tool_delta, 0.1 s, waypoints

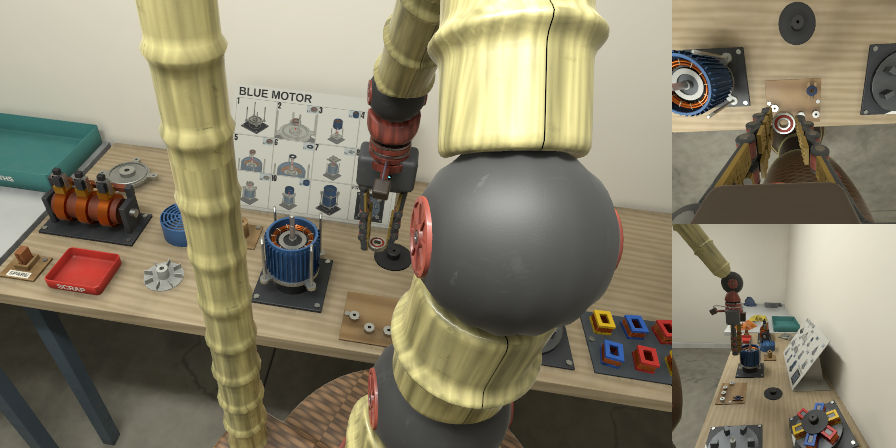R 100 600 651, 0 100 1, 99 0 -16, 30. Base. Camera 1614, 3 66 75, 100 -4 0

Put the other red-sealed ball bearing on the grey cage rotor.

R522429473500500499489 B500499500
